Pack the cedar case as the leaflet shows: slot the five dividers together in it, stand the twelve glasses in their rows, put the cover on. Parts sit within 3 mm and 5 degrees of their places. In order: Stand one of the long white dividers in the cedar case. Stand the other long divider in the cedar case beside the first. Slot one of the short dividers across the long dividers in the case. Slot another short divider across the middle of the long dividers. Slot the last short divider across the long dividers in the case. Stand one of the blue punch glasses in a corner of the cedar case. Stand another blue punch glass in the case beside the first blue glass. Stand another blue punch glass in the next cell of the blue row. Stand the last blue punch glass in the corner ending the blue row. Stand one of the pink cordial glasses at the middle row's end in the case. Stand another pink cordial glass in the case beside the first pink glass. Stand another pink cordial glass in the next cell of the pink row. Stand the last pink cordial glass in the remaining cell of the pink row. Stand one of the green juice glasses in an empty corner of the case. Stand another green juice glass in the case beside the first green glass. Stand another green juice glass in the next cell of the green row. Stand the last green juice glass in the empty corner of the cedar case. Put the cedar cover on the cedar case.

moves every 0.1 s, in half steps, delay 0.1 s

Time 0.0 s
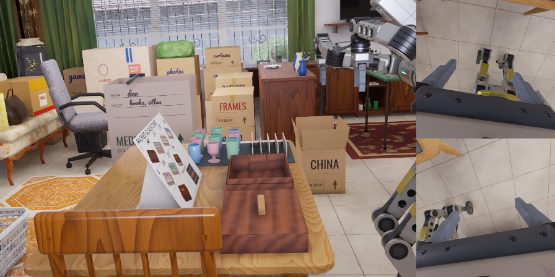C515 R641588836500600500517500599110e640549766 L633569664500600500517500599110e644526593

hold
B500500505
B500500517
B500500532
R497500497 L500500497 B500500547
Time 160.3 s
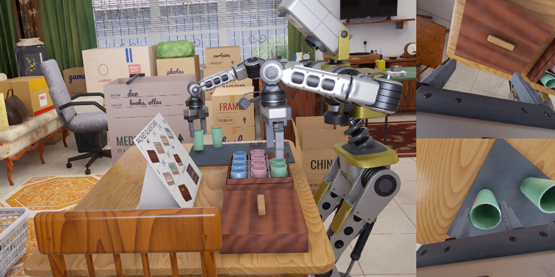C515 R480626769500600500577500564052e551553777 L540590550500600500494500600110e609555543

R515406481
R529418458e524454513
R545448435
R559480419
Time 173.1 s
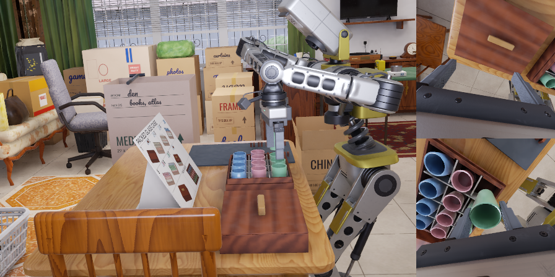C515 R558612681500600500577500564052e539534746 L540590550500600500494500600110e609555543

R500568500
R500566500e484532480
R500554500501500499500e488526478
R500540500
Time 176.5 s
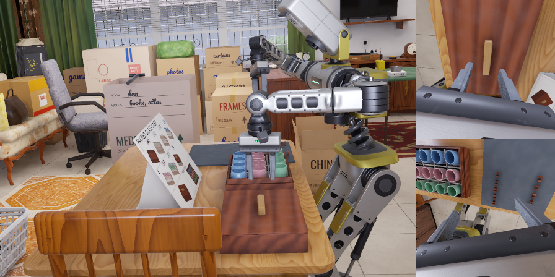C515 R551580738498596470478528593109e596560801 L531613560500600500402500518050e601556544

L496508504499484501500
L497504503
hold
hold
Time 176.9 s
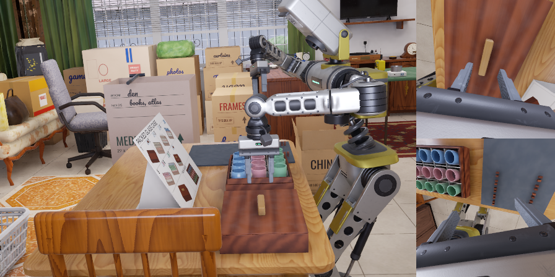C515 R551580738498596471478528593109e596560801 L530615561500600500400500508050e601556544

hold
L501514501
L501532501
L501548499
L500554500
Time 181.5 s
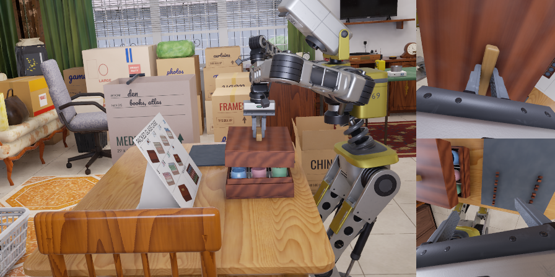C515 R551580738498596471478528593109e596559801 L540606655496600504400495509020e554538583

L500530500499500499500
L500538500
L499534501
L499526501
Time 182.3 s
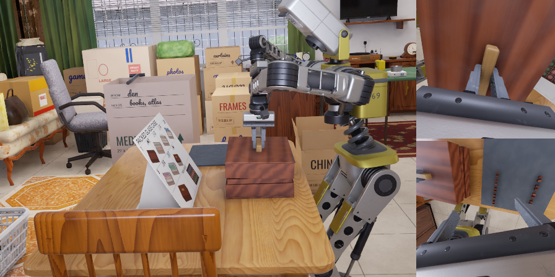C515 R551580738498596471478528593109e596559801 L539617656496600504400496509020e551544585

L497512503
L499514501499500499500
L499514501496500496500
L499512501497500494500
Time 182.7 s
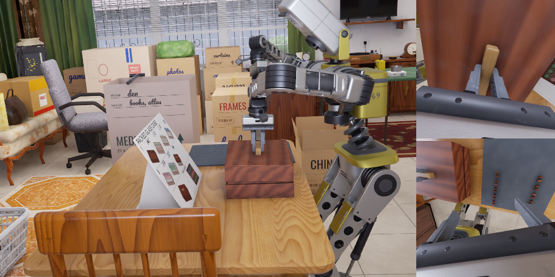C515 R551580738498596471478528593109e596559801 L539620656498600502400498509020e550546587

L499510501497500497500
L500508500499500499500
L500504500
hold
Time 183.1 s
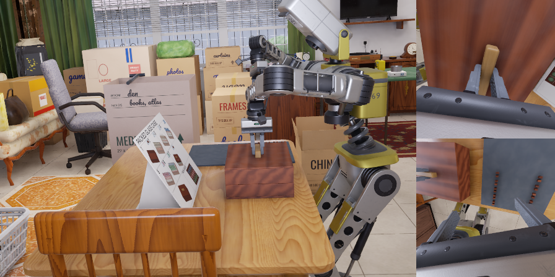C515 R551580738498596471478528593109e596559801 L539622656500600500400500509020e549547588

L500500500
hold
hold
L500502500500500500531
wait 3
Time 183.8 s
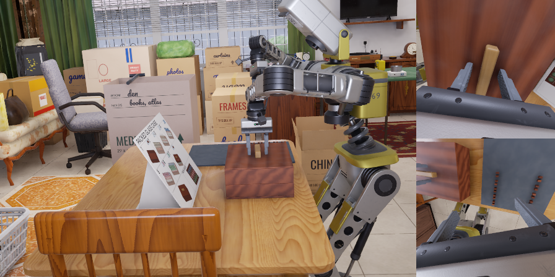C515 R551580738498596471478528593109e596559801 L538622656500600500400500509051e549547588

L500492500
L500474500e506478500
L500452497
L500430494
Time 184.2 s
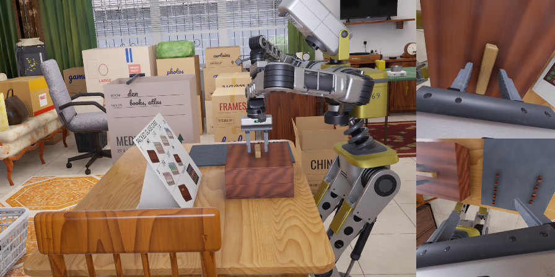C515 R551580738498596471478528593109e596560801 L538617656500600500400500508051e550543587

L499420482
L497418465
L496424452499500499540
L496432446499500499540
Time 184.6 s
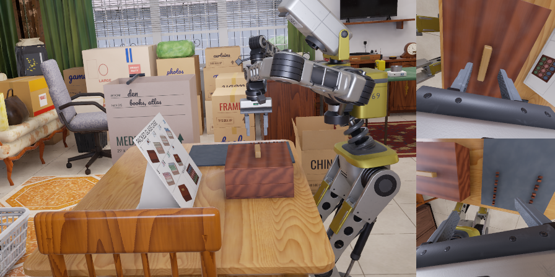C515 R551580738498596471478528593109e596560801 L538599649500600500400500508062e557536580

L495446455500500500540
L497462467500500500519
L498478480
hold
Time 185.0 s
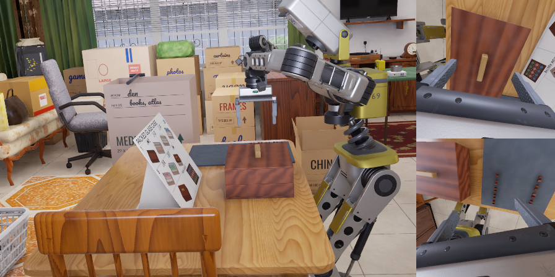C515 R551580738498596471478528593109e596560801 L537590641500600500400500508110e562534573

L500498500
hold
hold
hold
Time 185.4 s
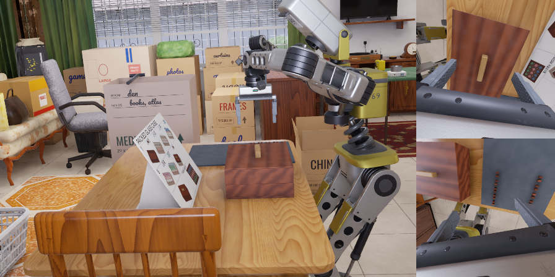C515 R551580738498596471478528593109e596560801 L537590641500600500400500508110e562534574

hold
hold
hold
hold
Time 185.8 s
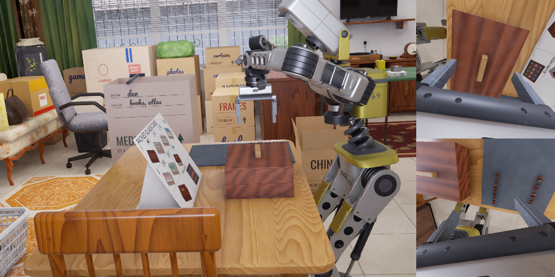C515 R551580738498596471478528593109e596560801 L537590641500600500400500508110e562534574

hold
hold
hold
hold
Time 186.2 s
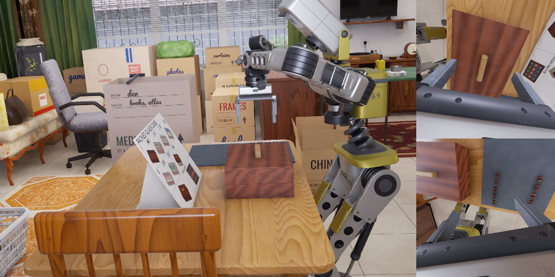C515 R551580738498596471478528593109e596560801 L537590641500600500400500508110e562534574

done
